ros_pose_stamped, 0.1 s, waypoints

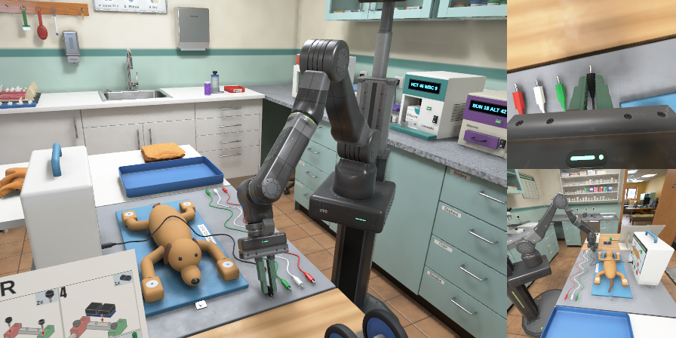R 654 -59 18, 34 36 -87, 72 -70 -1, 11. Base. Camera 1307 224 583, -83 -42 -35, -46 89 2
pose: {position: {x: 0.6542, y: -0.0587, z: 0.0179}, orientation: {x: -0.891, y: -0.375, z: -0.235, w: 0.102}}
gripper: {position: 0.0111}
base: {forward: 0.0000, left: 0.0000, turn_left: 0.000}

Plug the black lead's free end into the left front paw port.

pose: {position: {x: 0.6520, y: -0.0654, z: 0.0679}, orientation: {x: -0.892, y: -0.423, z: -0.144, w: 0.070}}
gripper: {position: 0.0000}
base: {forward: 0.0007, left: 0.0002, turn_left: 0.000}
